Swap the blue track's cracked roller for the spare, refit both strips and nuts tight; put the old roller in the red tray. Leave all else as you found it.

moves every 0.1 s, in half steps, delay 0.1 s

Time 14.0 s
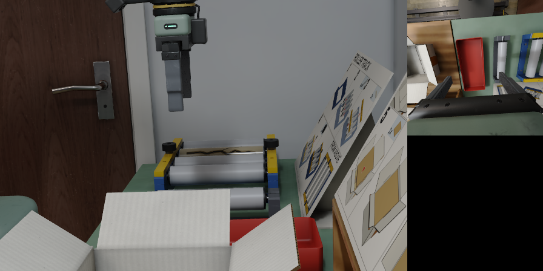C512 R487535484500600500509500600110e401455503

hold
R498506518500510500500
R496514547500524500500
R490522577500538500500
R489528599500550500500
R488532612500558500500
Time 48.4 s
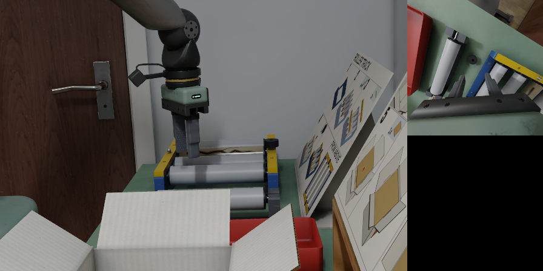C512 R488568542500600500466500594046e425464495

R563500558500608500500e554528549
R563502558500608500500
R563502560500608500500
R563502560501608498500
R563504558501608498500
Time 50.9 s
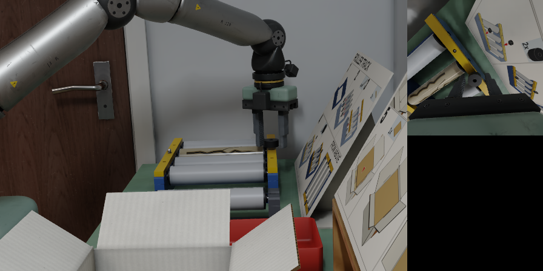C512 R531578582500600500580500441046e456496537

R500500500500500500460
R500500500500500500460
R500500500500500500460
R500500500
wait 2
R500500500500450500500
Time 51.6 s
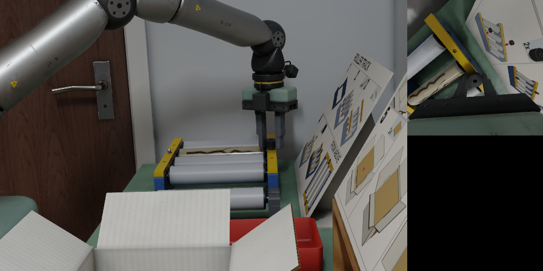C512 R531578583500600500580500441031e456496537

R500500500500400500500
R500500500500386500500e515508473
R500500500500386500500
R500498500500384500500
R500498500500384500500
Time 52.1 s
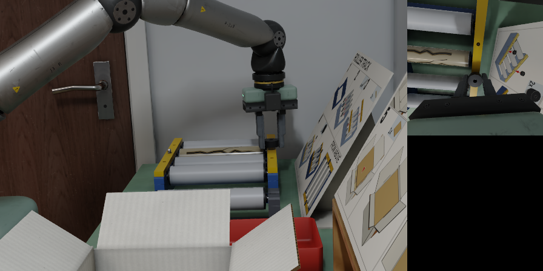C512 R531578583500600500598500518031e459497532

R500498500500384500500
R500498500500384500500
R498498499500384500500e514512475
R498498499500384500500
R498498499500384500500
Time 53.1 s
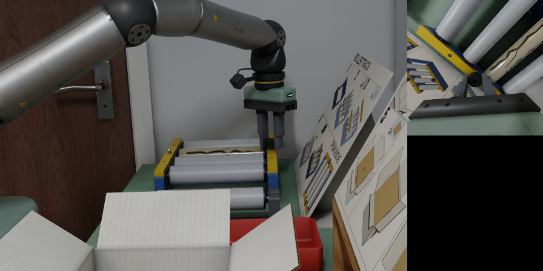C512 R531578583500600500425500566031e466503522

R499496497500384500500
R499496497500384500500e511518485
R501496498500384500500
R501496498500384500500
R501494498500384500500
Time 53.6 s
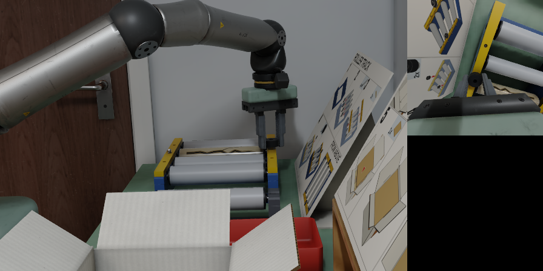C512 R531578583500600500408500462031e468508518

R501494498500384500500e510518488
R501494498500384500500
R501494498501392498500
R501494498501434498500
hold
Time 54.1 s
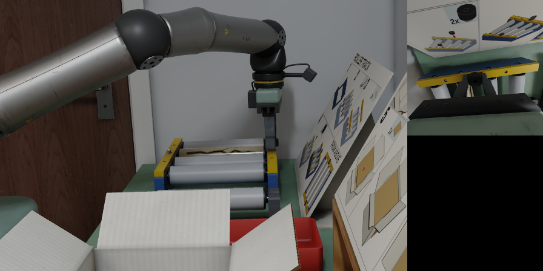C512 R531578583500600500492500400031e471512515

R500494500500498500500
hold
hold
R501494498500500500511
hold
hold
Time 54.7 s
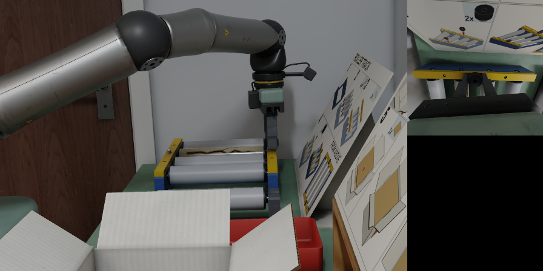C512 R531578583500600500501500400041e471512515

R499502502
R499502502500508500500
R500502500500550500500e499498502
R500500500500594500500
R500500500500612500500
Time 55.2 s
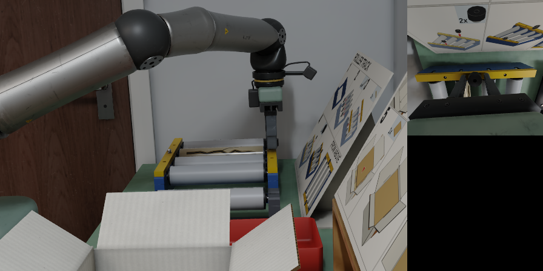C512 R531577582500600500485500401042e471512516

R499500502500616500500e493486508
R500502500500616500500
R501500498500616500500
R498500499500616500500
R500500500500616500500e492486512
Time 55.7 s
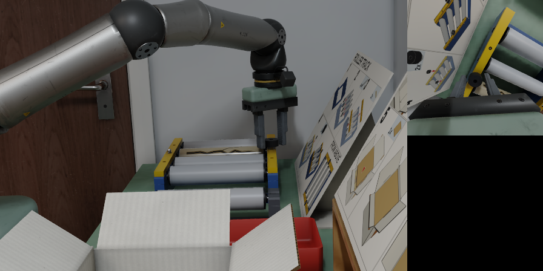C512 R531577582500600500405500469042e468507518

R500500500500616500500
R500500500500616500500
R499500502500616500500
R500502500500616500500e491490514
R500500500500616500500
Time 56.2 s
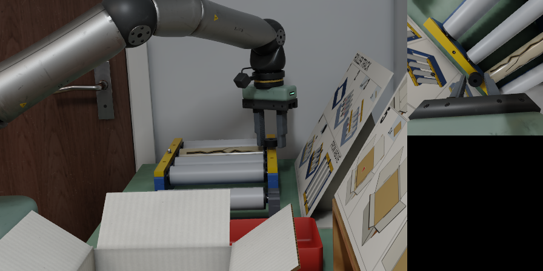C512 R531578583500600500431500572042e465503523

R500500500502616501500
R499500502502614501500
R501500498500616500500
R500500500500616500500e491490516
R500500500500616500500
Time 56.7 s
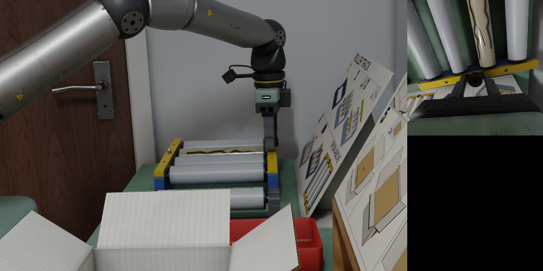C512 R531578583500600500534500594042e462499527

R500500500500616500500
R499500502500614500500
R500502500500614500500
R501500498500616500500e491494516
R500500500500616500500
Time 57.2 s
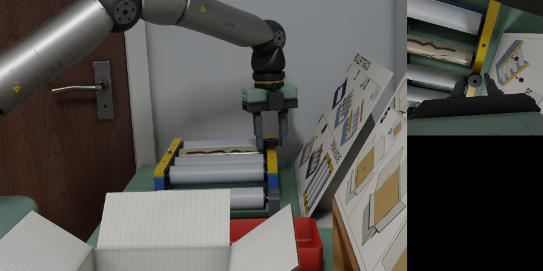C512 R531578583500600500599500511042e459497533

R500500500500608500460
R499500502500566500460
R500500500500522500461
hold
R500500500500492500500
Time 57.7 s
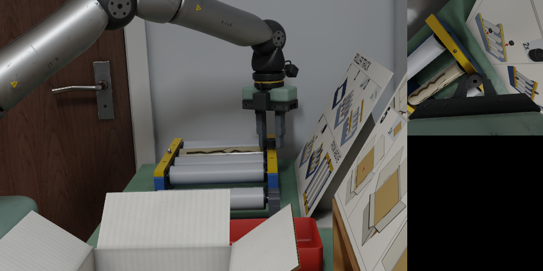C512 R531578583500600500580500440031e457496537

R500500500500450500500
R500500500500406500500
R500500500500388500500e512506475
R500500500500384500500
R500498500500384500500
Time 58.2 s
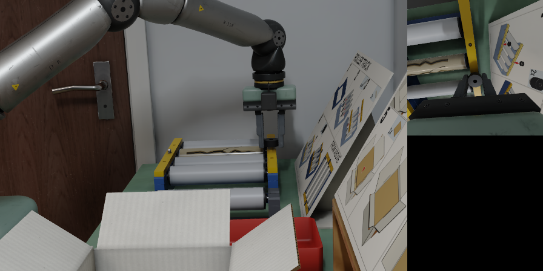C512 R531578583500600500600500496030e459497533

R500498500500384500500
R500498500500384500500
R500498500500384500500e514512475
R500498500500384500500
R500498500500384500500
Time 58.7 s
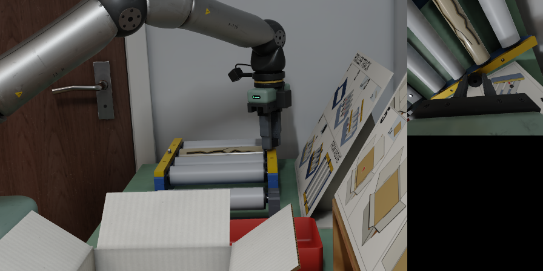C512 R531578583500600500548500588030e462499528

R500498500500384500500
R500498500500384500500
R500498500500384500500e513516479
R500496500500384500500
R500496500500384500500
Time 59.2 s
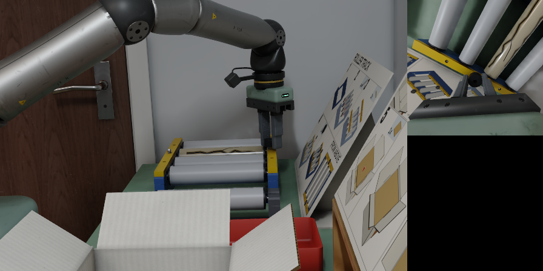C512 R531578583500600500442500581030e465503523

R500496500500384500500
R500496500500384500500
R500496500500386500500e511518485
R500496500500384500500
R501496498500384500500
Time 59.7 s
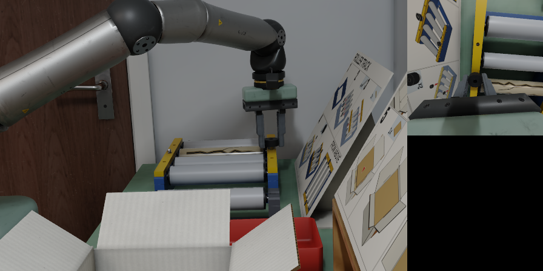C512 R531578583500600500401500483030e468507519

R500496500500384500500
R500494500500384500500e508518488
R500494500500384500500
R501494498500392500500
R500494500500434500500
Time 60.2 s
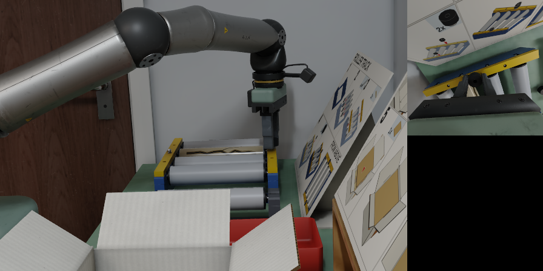C512 R531578583500600500472500404030e470512516

hold
hold
R500494500500500500500
hold
R501494498500500500511
hold
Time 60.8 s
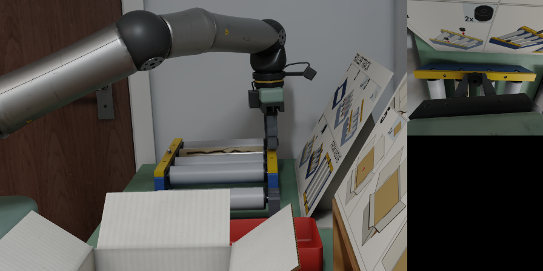C512 R531578583500600500501500400030e471512515

hold
hold
R497502501500508500500
R497502501500550500500e499498502
R500502500500594500500
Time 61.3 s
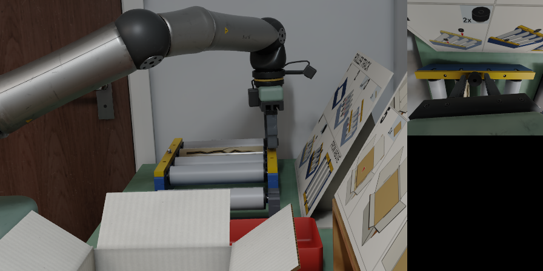C512 R531577583500600500493500400041e471512515

R500502500500612500500
R500500500500614500500e493486510
R500500500500616500500
R501500498500616500500
R500500500500616500500
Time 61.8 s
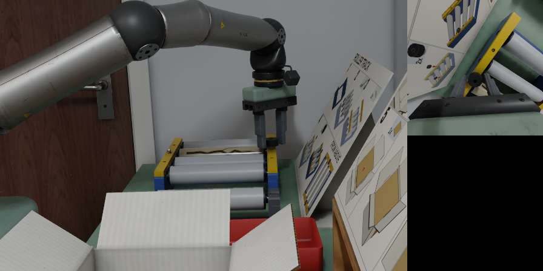C512 R531577583500600500409500459041e469508517

R500500500500616500500e494488513
R500500500500616500500
R500500500500616500500
R499500502500616500500
R500500500502616501500
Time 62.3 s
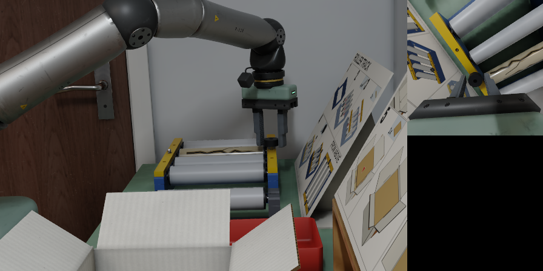C512 R531577583500600500423501564041e466504521

R500500500502616501500e493490510
R500500500500616500500
R500502500500616500500
R500500500500616500500
R500500500500614500500
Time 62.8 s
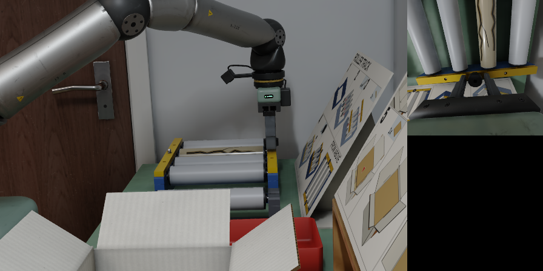C512 R531577583500600500524500597041e463500526

R500500500500614500500e491490514
R498500499500616500500
R501502498500616500500
R499500502500616500500
R500500500500616500500
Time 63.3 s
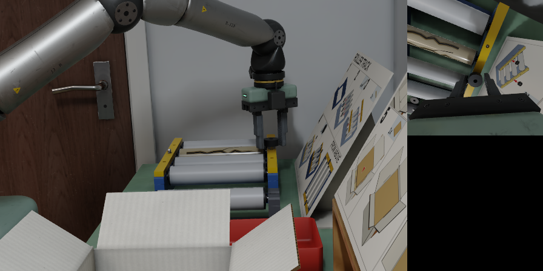C512 R531578583500600500598500522041e460497531

R500500500500616500500e489494515
R500500500500608500460
R500500500500566500460
R500500500501522498461
hold
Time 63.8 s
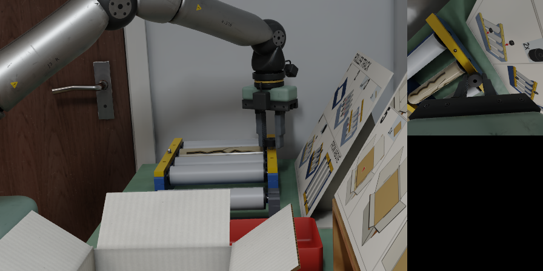C512 R531578583500600500580500440030e457496536

R500500500500490500500
R500500500500450500500
R500500500500406500500
R500498500500388500500
R500498500500384500500e514508477
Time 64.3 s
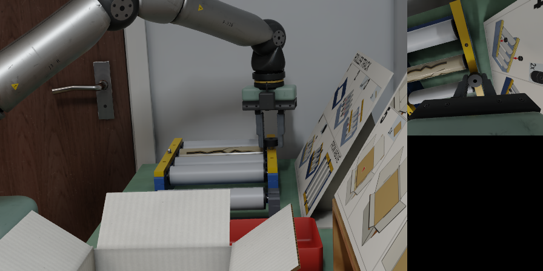C512 R531578582500600500599500485030e458496534

R500498500500384500500
R500498500500384500500
R500498500500384500500
R498498499500384500500e514512477
R498498499500384500500
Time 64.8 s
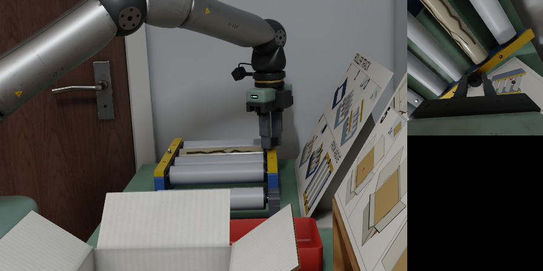C512 R531578583500600500557500582030e461499529

R498496499500384500500
R498496499500384500500
R498496499500384500500
R498496499500384500500e513514479
R498496499500384500500
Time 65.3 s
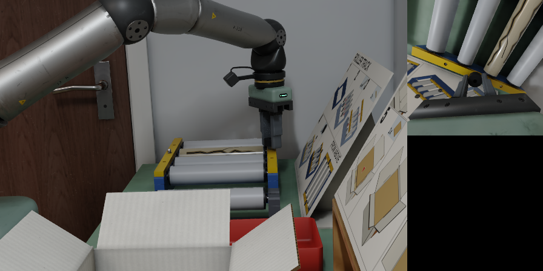C512 R531578583500600500451500587030e464502524

R499496497500386500500
R499496497500386500500
R499496497500384500500e512516483
R499496497500384500500
R499494497500384500500
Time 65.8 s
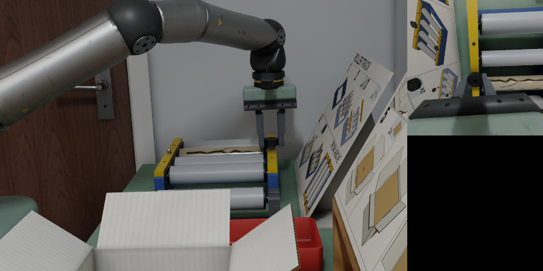C512 R531578583500600500400500494030e467506519

R501494498500384500500
R501494498500384500500e510518488
R501494498500384500500
R501494498500384500500
R501494498500392500500
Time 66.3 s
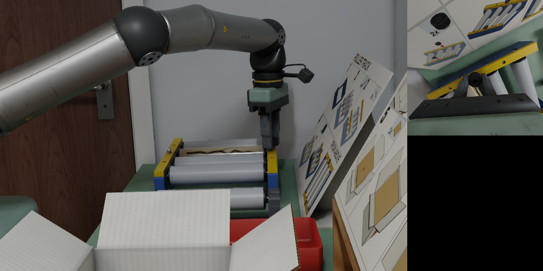C512 R531578583500600500461500408030e470511516

R501494498500434500500e504512493
R503494499500478500500
hold
hold
R503494499500502500512
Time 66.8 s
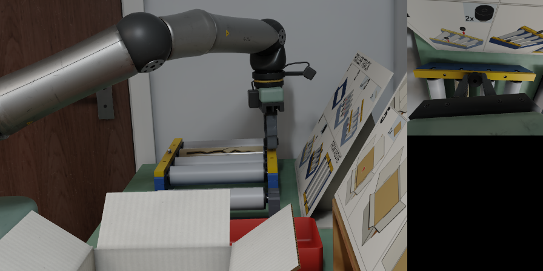C512 R531577583500600500502500400030e471513515

hold
R497498501500500500500
R497502501
R500500500500508500500
R500502500500550500500
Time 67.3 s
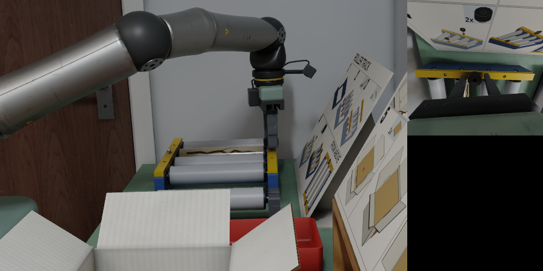C512 R531577582500600500501500400042e471513515

R500502500500594500500
R500500500500612500500e493486508
R500500500500616500500
R500502500500616500500
R500498500500616500500
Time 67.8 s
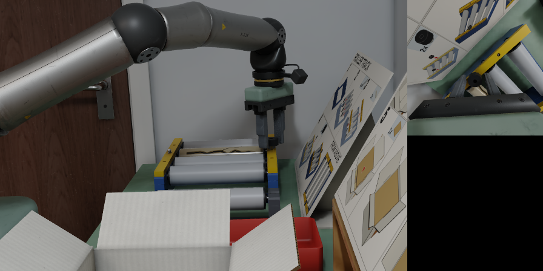C512 R531577582500600500420500439042e469509517

R500500500500616500500e493486510
R500500500500616500500
R500500500500616500500
R500500500500616500500
R500500500500616500500e492490512
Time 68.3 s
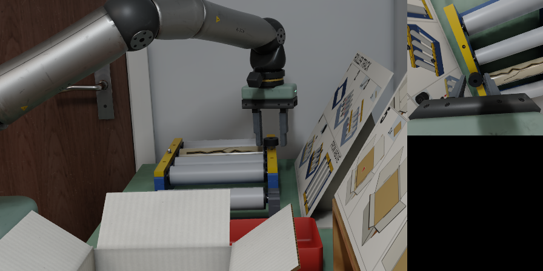C512 R531577583500600500411500545042e466505521

R500500500500616500500
R499500502502616501500
R498500499502614501500
R501502498500616500500
R500500500500616500500e491490516
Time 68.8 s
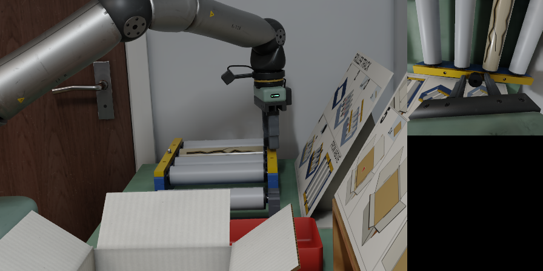C512 R531577582500600500513500599042e463500526

R499500502500614500500
R501500498500616500500
R499500502500616500500
R500500500500616500500
R500500500500616500500e491492514
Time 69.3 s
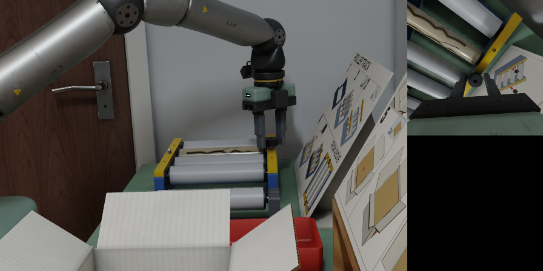C512 R531577583500600500590500543042e460498530

R500500500500616500500
R501502498500616500500
R499500502500608500460
R500498500500566500460
R501500498500522500467
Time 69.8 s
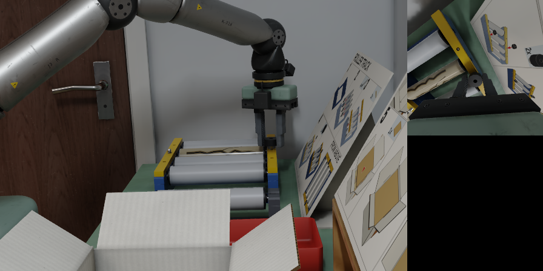C512 R531577583500600500583500444030e457496536

R500500500
R500500500500490500500
R500500500500450500500
R500500500500406500500
R500500500500386500500e512506475
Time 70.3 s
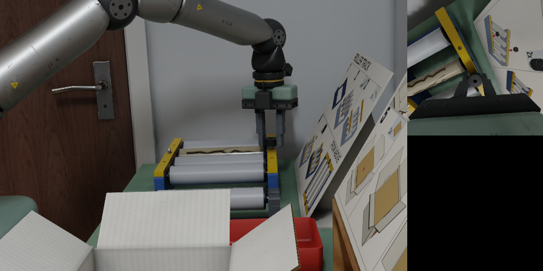C512 R531577583500600500593500463030e457496536

R500500500500384500500
R500500500500384500500
R500498500500384500500
R500498500500384500500e512510476
R500498500502386501500
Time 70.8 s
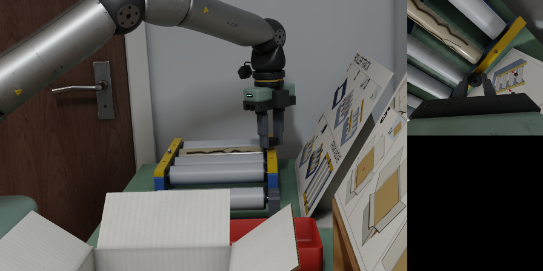C512 R531577583500600500573500568030e460498530

R500498500500384500500
R500498500500384500500
R500498500500384500500
R498498499500384500500e513514479
R498498499500384500500
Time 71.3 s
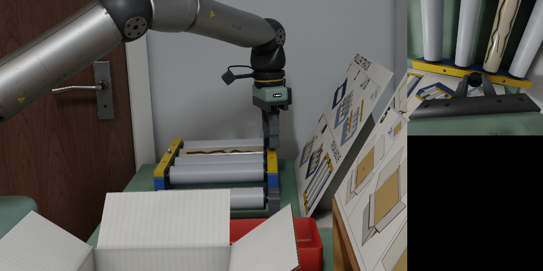C512 R531577583500600500471500596030e464501525

R498496499500384500500
R498496499500384500500
R500496500500384500500e512518483
R501496498500386500500
R501496498500384500500
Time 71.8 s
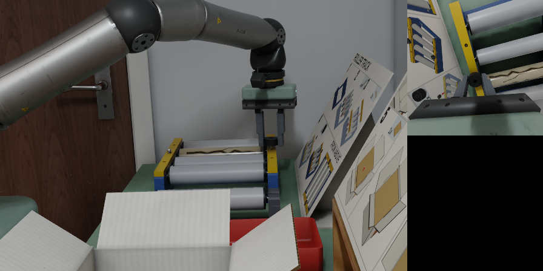C512 R531577583500600500401500516030e467505520

R501496498500384500500
R500496500500384500500e510518488
R500496500500384500500
R501494498500386500500
R501494498500384500500
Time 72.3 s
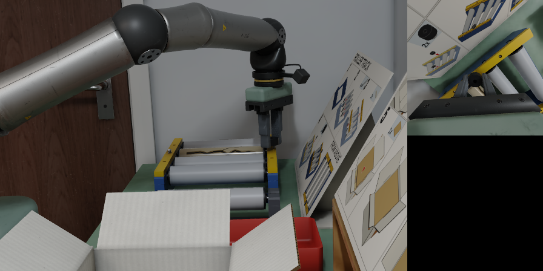C512 R531577583500600500442500419030e470510517

R501494498500392500500e507516490
R500494500500434500500
R500494500500478500500
hold
hold
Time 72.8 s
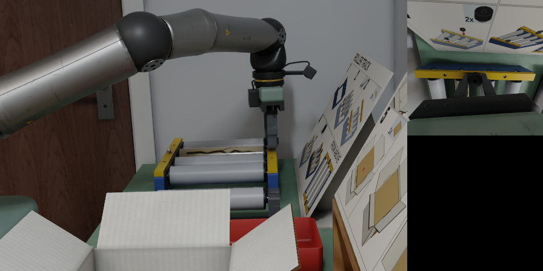C512 R531577583500600500501500400030e471513515

R501494498500500500512
hold
hold
hold
R497502501500528500500
